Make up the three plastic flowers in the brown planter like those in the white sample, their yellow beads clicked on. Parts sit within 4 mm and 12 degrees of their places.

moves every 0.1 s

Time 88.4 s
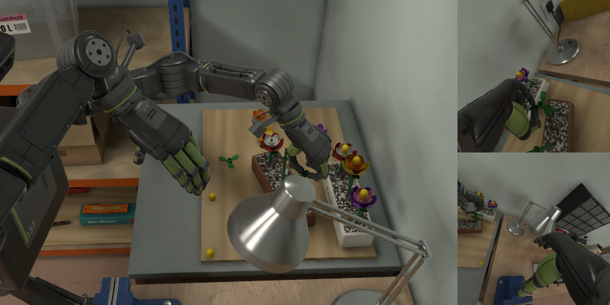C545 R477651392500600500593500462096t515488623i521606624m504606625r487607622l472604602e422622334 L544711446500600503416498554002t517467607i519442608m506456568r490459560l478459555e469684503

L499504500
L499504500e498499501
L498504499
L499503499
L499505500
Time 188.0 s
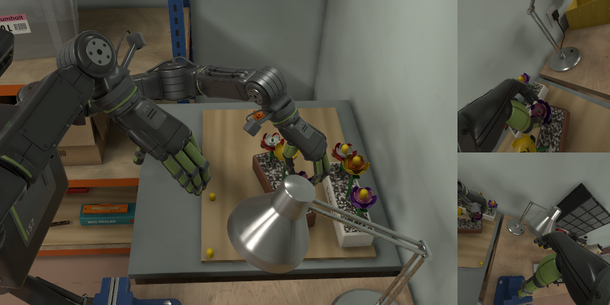C545 R477651392500600500593500462096t515488623i521606624m504606625r487607622l472604602e422621333 L541706441501600497412502548033t515477625i524429626m506429625r490460566l478461559e469688502

L498483503
L497475509500499500500
L495477523500497500500t500503499i500498499m500497500
L492488540501495500500
L490499551501494500500t500505500i500495500m500496500
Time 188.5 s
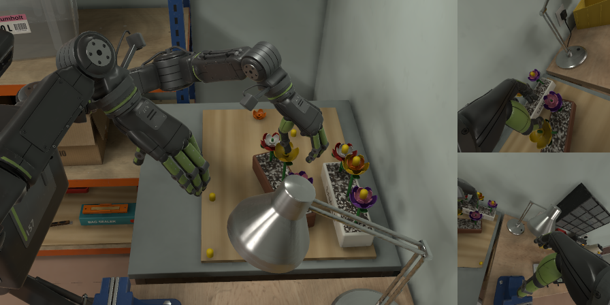C545 R477651392500600500593500462096t515488623i521606624m504606625r487607622l472604602e422621333 L539697454502600498410502544038t515480624i524427625m506426625r490460566l478461559e467684507

L489505554500493501500m500497500
L490507553500492501500t500505500i500495500m500495500e478503533
L490509552500491501500
L490509551501491500500
L489510551501491500500
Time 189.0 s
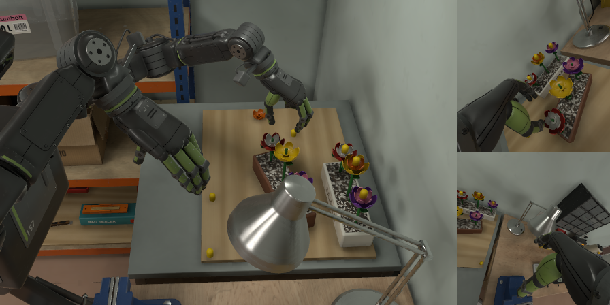C545 R477651392500600500593500462096t515488623i521606624m504606625r487607622l472604602e422621334 L534702483501600499404502529049t515485624i524421625m506421625r490460566l478461559e454687525

L489512551501490500500
L490513551501490501500
L490513552501490501500
L490514551500491500500
L489516550500491500500
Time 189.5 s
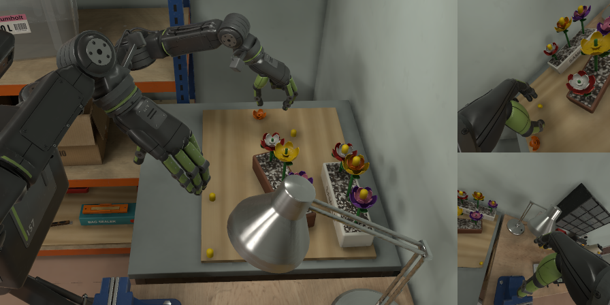C545 R477651392500600500593500462096t515488623i521606624m504606625r487607622l472604602e422621334 L529710511501600499401501511049t515485624i524421625m506421625r490460566l478461559e439690537

L490518549501492500500
L490521549501492500500
L490524546501493500500
L492527536501495500500
L494531524500497500500
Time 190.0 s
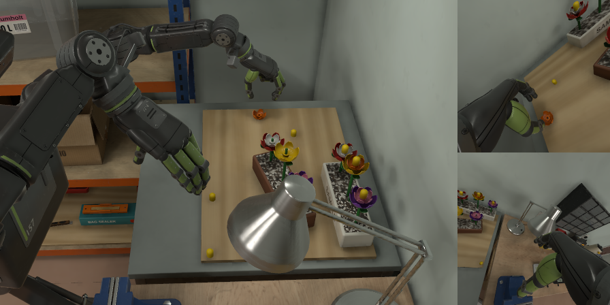C545 R477651393500600500593500462096t515488623i521606624m504606625r487607622l472604602e422621333 L524722533501600500400501499049t515485624i524421625m506421625r490460566l478461559e427690543

L497528512500498500500
L498519504
L498510499
L499503498
hold
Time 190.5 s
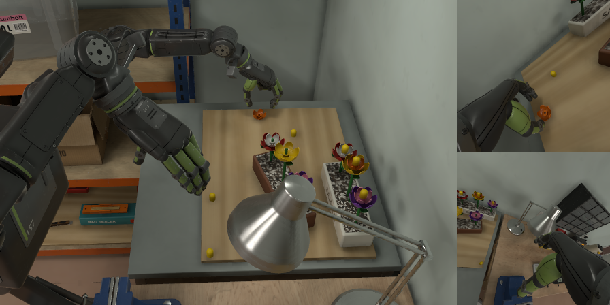C545 R477651392500600500593500462096t515488623i521606624m504606625r487607622l472604602e422622333 L524732537500600500400500498049t515485624i524421625m506421625r490460566l478461559e425692544

hold
hold
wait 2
Le500495501
L499498498
L499497499500500500500
